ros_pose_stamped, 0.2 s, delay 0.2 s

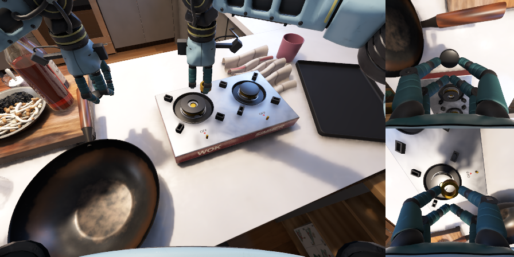R 507 -16 191, 0 1 -100, -100 0 0, 26, tips 19 -21 131, 19 22 131, -19 6 126, -19 -6 126. L 469 235 198, 1 -2 -100, 98 22 1, 29, tips 19 22 131, 19 -23 131, -19 -7 126, -19 7 127. Base. Head 0 55. Camera 126 1 523, 57 0 -82, 0 -100 0
right_pose: {position: {x: 0.5073, y: -0.0163, z: 0.1912}, orientation: {x: -0.706, y: 0.708, z: 0.002, w: 0.004}}
right_gripper: {position: 0.0262}
right_thumb: {thumb_x: 0.0189, thumb_y: -0.0209, thumb_z: 0.1308}
right_index: {index_x: 0.0186, index_y: 0.0215, index_z: 0.1310}
right_middle: {middle_x: -0.0186, middle_y: 0.0064, middle_z: 0.1261}
right_ring: {ring_x: -0.0186, ring_y: -0.0061, ring_z: 0.1260}
left_pose: {position: {x: 0.4694, y: 0.2348, z: 0.1977}, orientation: {x: 0.624, y: 0.781, z: -0.003, w: 0.011}}
left_gripper: {position: 0.0292}
left_thumb: {thumb_x: 0.0188, thumb_y: 0.0222, thumb_z: 0.1310}
left_index: {index_x: 0.0186, index_y: -0.0233, index_z: 0.1306}
left_middle: {middle_x: -0.0186, middle_y: -0.0068, middle_z: 0.1263}
left_ring: {ring_x: -0.0186, ring_y: 0.0072, ring_z: 0.1267}
base: {forward: 0.0000, left: 0.0000, turn_left: 0.000}
head: {pan: 0.001, tilt: 0.960}

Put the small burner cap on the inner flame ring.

right_pose: {position: {x: 0.5304, y: 0.0073, z: 0.1283}, orientation: {x: -0.672, y: 0.741, z: 0.001, w: -0.004}}
right_gripper: {position: 0.0113}
right_thumb: {thumb_x: 0.0189, thumb_y: -0.0075, thumb_z: 0.1267}
right_index: {index_x: 0.0186, index_y: 0.0004, index_z: 0.1229}
right_middle: {middle_x: -0.0186, middle_y: 0.0019, middle_z: 0.1241}
right_ring: {ring_x: -0.0186, ring_y: -0.0021, ring_z: 0.1241}
left_pose: {position: {x: 0.4700, y: 0.2354, z: 0.1974}, orientation: {x: 0.624, y: 0.781, z: -0.003, w: 0.010}}
left_gripper: {position: 0.0142}
left_thumb: {thumb_x: 0.0188, thumb_y: 0.0119, thumb_z: 0.1285}
left_index: {index_x: 0.0186, index_y: -0.0058, index_z: 0.1255}
left_middle: {middle_x: -0.0186, middle_y: -0.0047, middle_z: 0.1251}
left_ring: {ring_x: -0.0186, ring_y: 0.0048, ring_z: 0.1258}
